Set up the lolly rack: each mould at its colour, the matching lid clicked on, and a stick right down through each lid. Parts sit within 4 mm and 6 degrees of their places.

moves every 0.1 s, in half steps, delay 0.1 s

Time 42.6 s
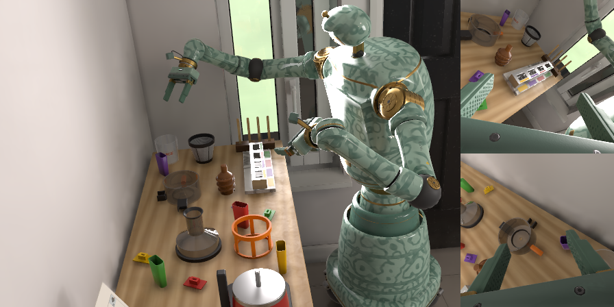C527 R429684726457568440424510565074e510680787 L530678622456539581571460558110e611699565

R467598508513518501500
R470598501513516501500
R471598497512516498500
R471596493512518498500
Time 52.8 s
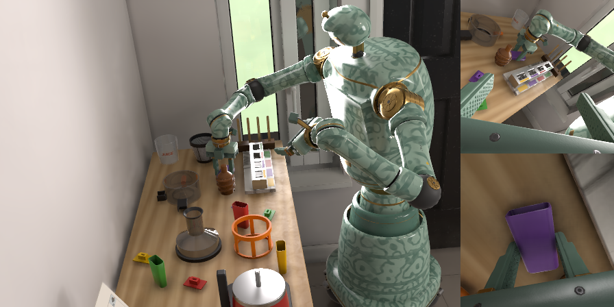C527 R471752704499600497595500470047e507695769 L530678622456539581571460558110e611699565

R502498501
hold
hold
hold
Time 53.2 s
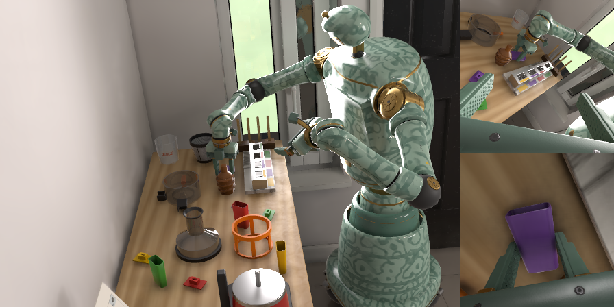C527 R471752704499600497595500470047e507695769 L529678622456539581571460558110e611700565

R500498500
hold
R500498500500500500519
hold
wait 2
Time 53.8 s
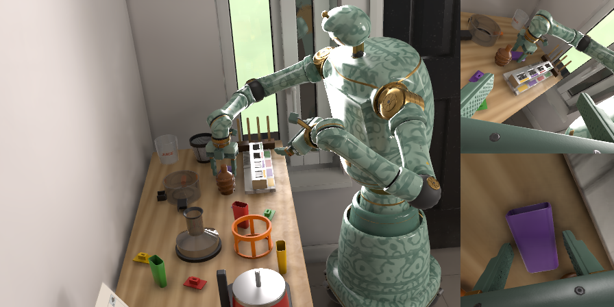C527 R471752704499600497595500470066e507695769 L530678622456539581571460558110e611699565

R502498501498500499500
R502484501486500503500
R501466503474500507500
R503456510467500508500
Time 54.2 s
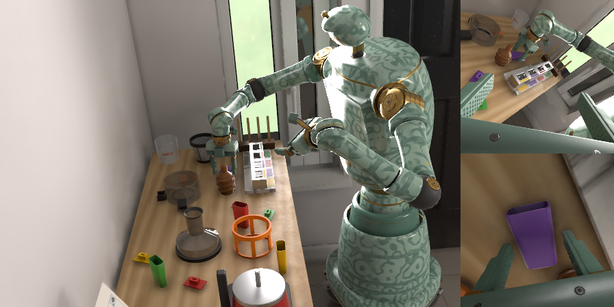C527 R471749704496599487595500470066e508696774 L530678622456539581571460558110e611699565

R507458516466498510500
R509466521466498510500
R509470525466500510500
R510472530466500510500
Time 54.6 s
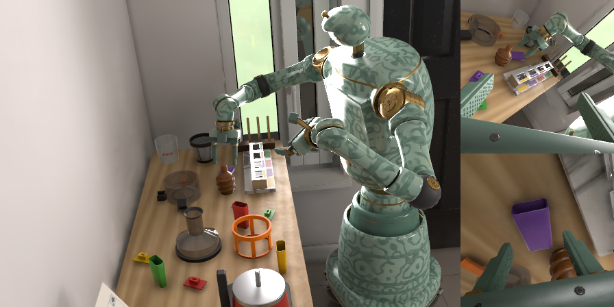C527 R472741707489593465596500471066e514698786 L530678622456539581571460558110e611700565

R510472530467500508500
R507482520479500505500
hold
hold
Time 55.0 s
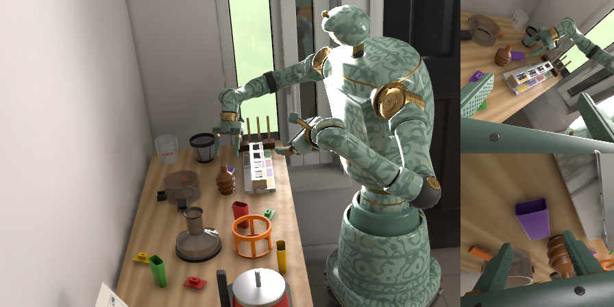C527 R474736713484584448596500471066e524700799 L530678622456539581571460558110e611700565

R501500498500500500500
hold
Re496484505
Re491464512
